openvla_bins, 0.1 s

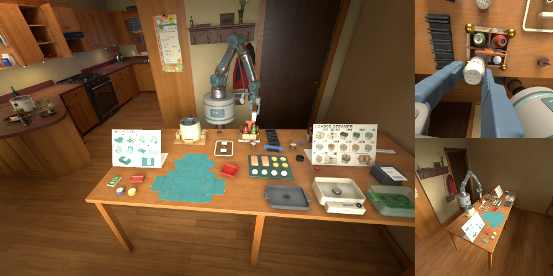R 403 -227 1607, 6 84 55, -93 -16 34, 40. Base. Camera 1730, -7 -84 -55

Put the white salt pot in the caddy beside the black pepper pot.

129 139 135 128 128 128 87 128 128 128
